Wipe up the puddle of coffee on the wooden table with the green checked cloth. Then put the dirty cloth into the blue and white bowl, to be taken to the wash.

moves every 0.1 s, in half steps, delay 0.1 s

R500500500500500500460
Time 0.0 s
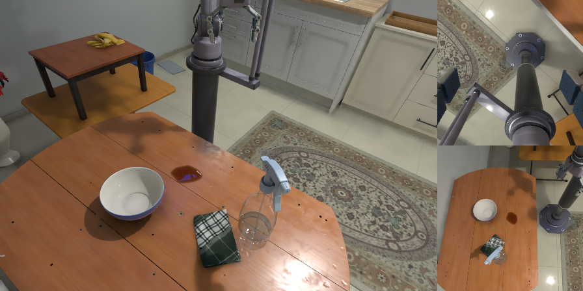C542 R519571440509599492401508493106

R499504491501510498460
R497512478499528496460
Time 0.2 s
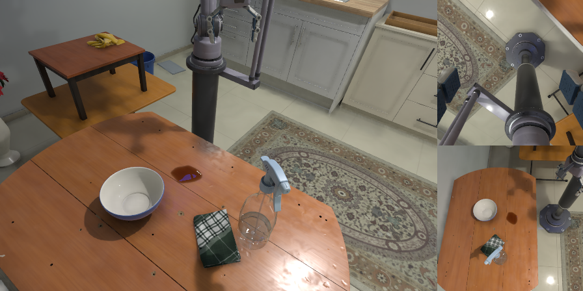C542 R519571440509599492401508494101

R494518465500544494462
R495522456501556490500
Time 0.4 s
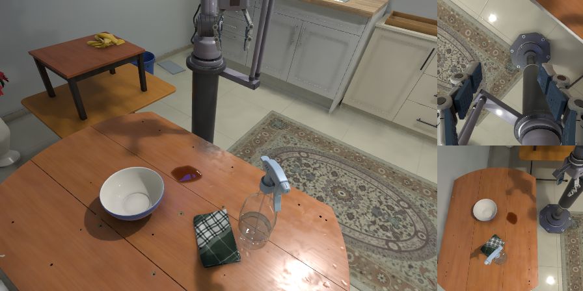C542 R518572437510599490401510507056

R494524452500566487500
R493524450500574485500
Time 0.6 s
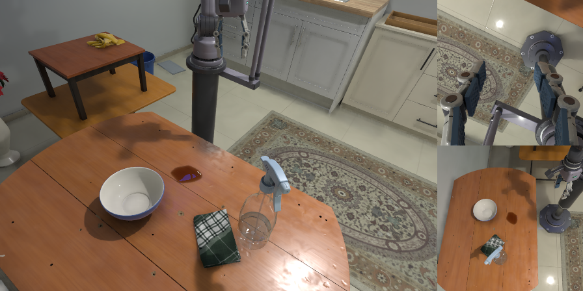C542 R518574433511599489404513524055

R493524450501578484500
R493524450502580482500
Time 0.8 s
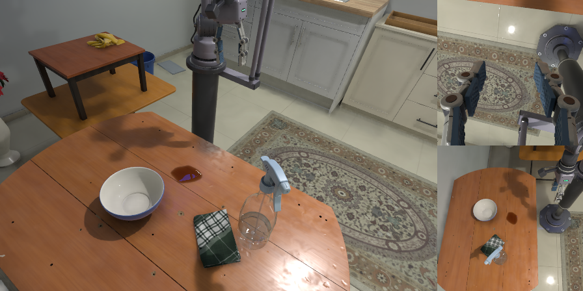C542 R517578426514598485419520556055

R494524452504580480500
R494524454505578478500
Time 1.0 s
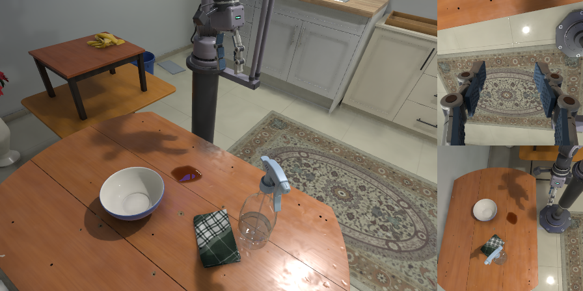C542 R516581421516597482441524577056

R495522456505578478500
R494520458505578477500
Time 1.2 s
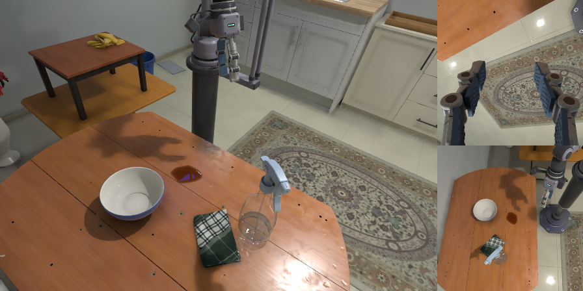C542 R516583416518596479469526591055

R494520458508576475500
R494520458508576475500
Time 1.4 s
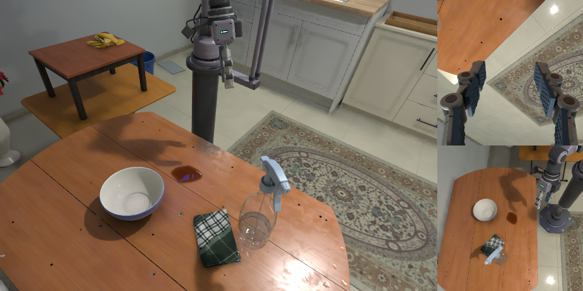C542 R515585411520595476500525597056

R494520460508576473500
R494520460509576471500
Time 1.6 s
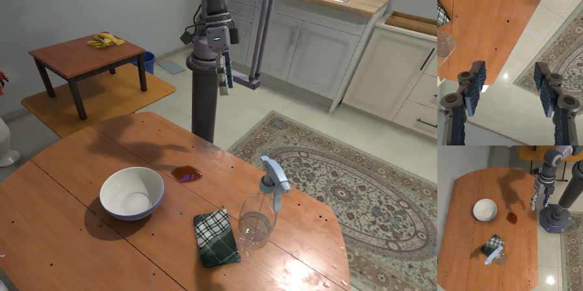C542 R515587407521594474522521595056

R494520460509574471500
R496520461510574469500
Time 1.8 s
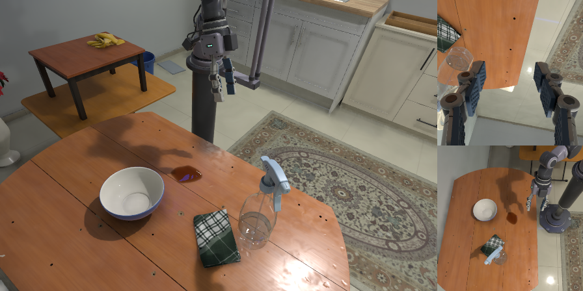C542 R514590402524592470557512581055

R496520461512574468500
R494520460513574466500
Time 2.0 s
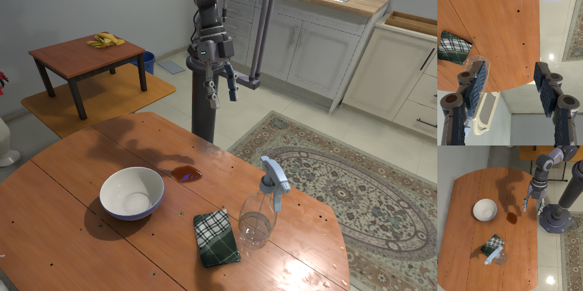C542 R514592398526591467578501562055

R496518461513572466500
R496518461513572464500
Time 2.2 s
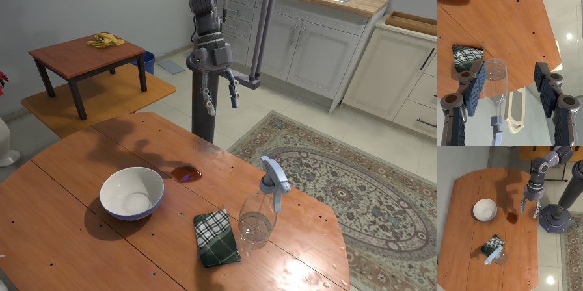C542 R513594393528589464592487538055

R494520460516572463500
R493520462516570463500
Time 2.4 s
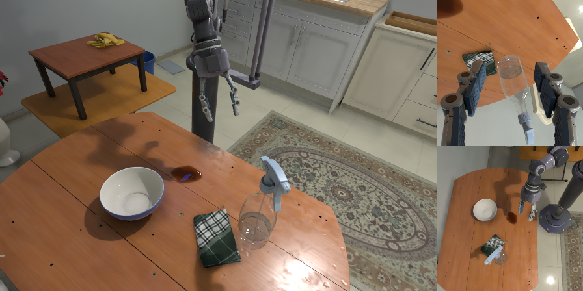C542 R513597389529587461596473511056

R496518461516568461500
R496520461516568461500
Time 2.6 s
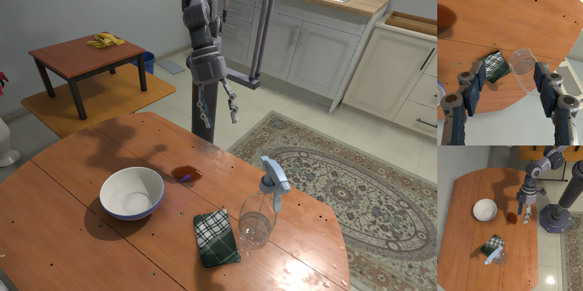C542 R512599384531585458590459484056

R494520460517568459500
R494520460518568457500
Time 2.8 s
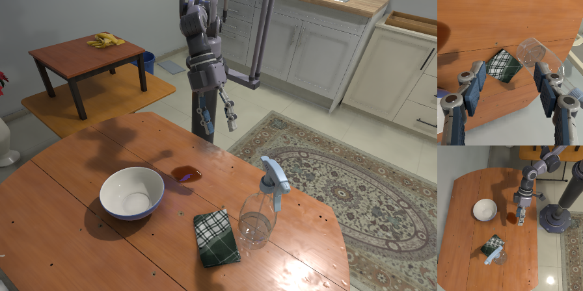C542 R512601380533584456575449459055

R494520458518566455500
R494520458520564456500
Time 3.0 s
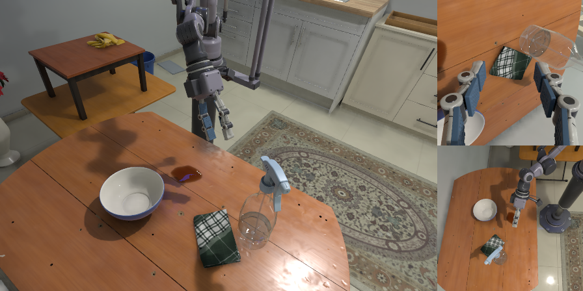C542 R511603376535581453553442438055

R495520456520564456500
R495522456521564454500
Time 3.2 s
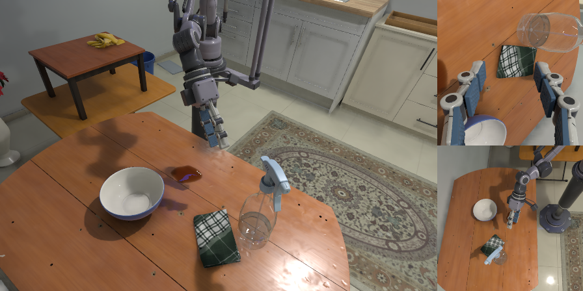C542 R511605371536579451526441424055

R493522456521562452500
R492524453521562452500
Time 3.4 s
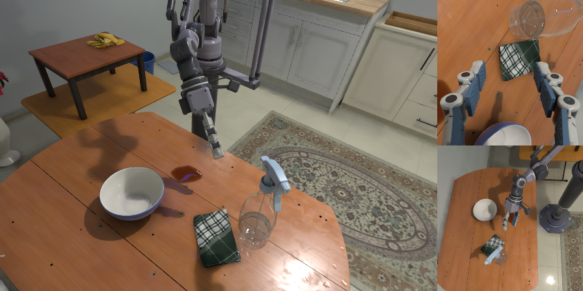C542 R510607367538577449503444417055

R492526451522560450500
R495526450523560448500
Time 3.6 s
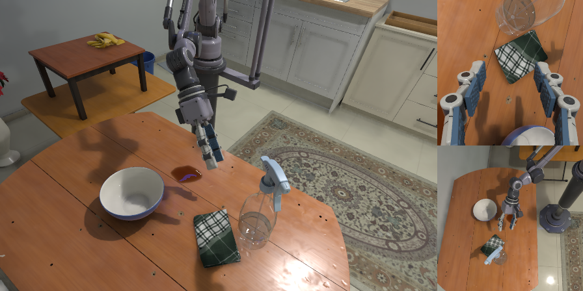C542 R509611360539574446467456416055

R495528448525558449500
R496534446525556449500
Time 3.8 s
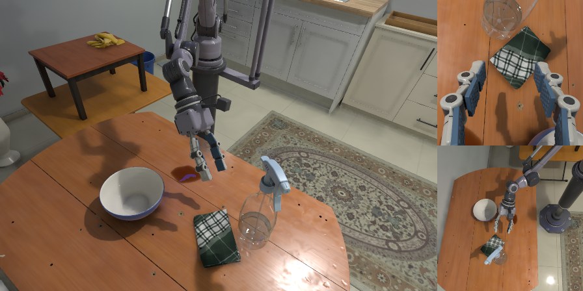C542 R509613356541572444447468421055

R497544442520544458500
R502554440512526476500
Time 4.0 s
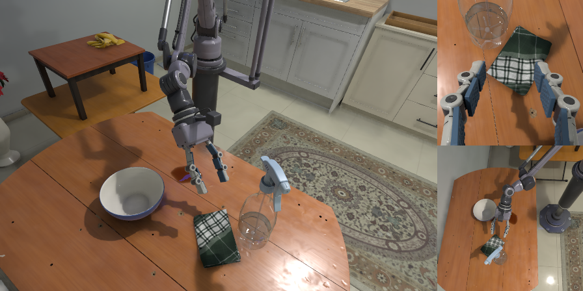C542 R509618349543569441424492436055

R506558447505512491500
R511554459
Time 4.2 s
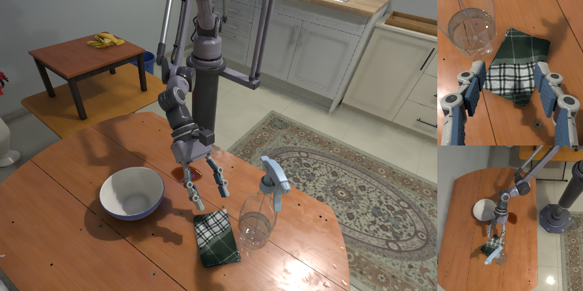C542 R509622343543568441420499441056

R511544472
R510534482500500500500
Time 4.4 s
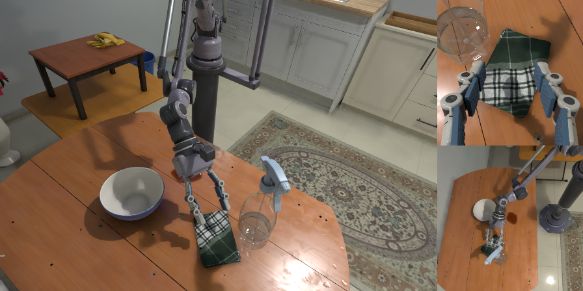C542 R510630338543568440419500442056

R506522489
hold
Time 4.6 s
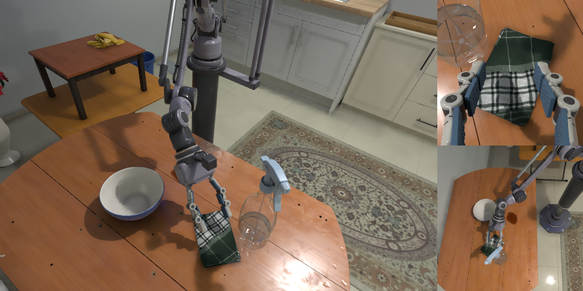C542 R511633336543568440419500442056

hold
hold
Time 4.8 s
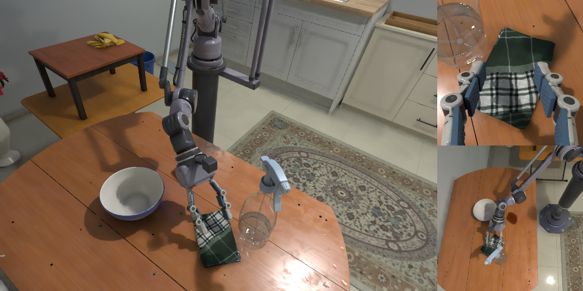C542 R511634336543568440419500442056

R500502500
R500506500
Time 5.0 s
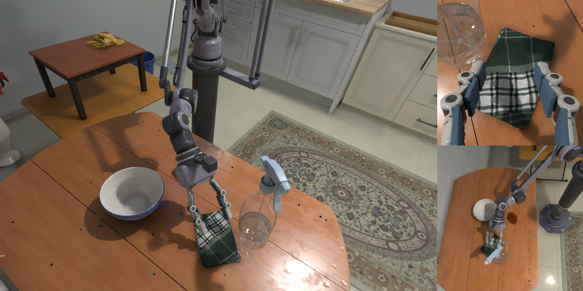C542 R511634336543568440419500442056

R500510500
R498510499
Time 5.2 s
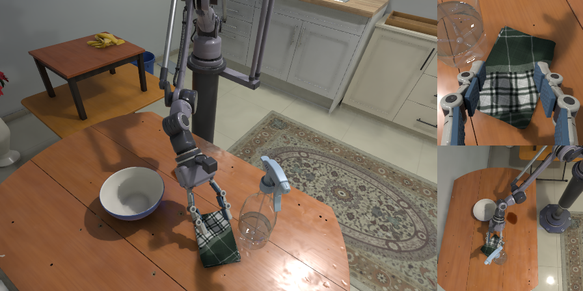C542 R511634336543568440419500442055

R499510497
R500510500
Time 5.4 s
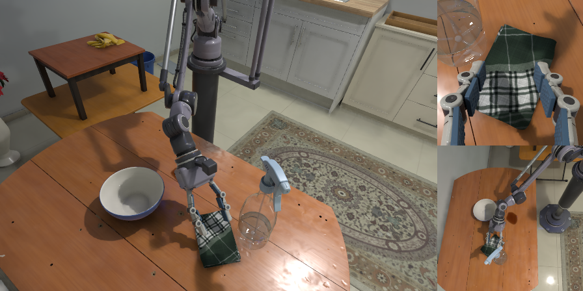C542 R511636336543568440419500442056

R500510500
R500510500
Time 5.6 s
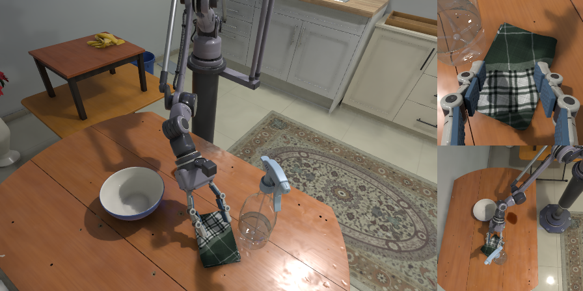C542 R511637336543568440419500442056

R500510500
R500510500
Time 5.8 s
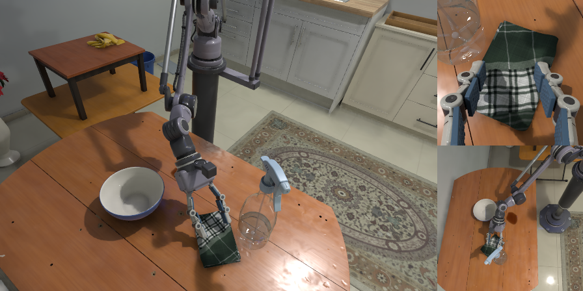C542 R511638336543568440419500442056

R500510500
R500510500
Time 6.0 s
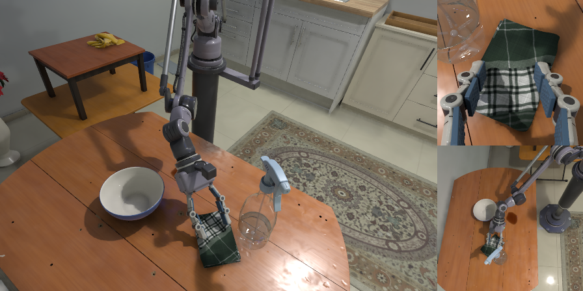C542 R511639336543568440419500442056

R500510500
R500510500
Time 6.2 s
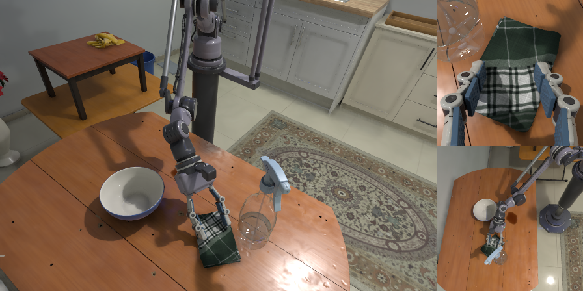C542 R511640336543568440419500442056

R500510500
R500500500
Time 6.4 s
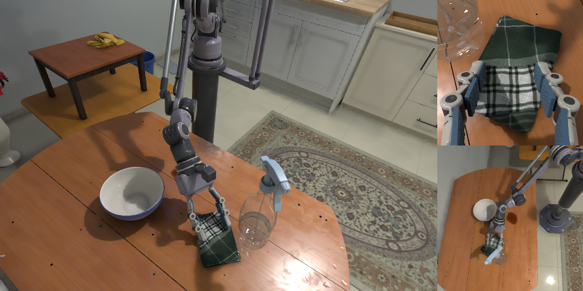C542 R511641336543568440419500442056

hold
hold
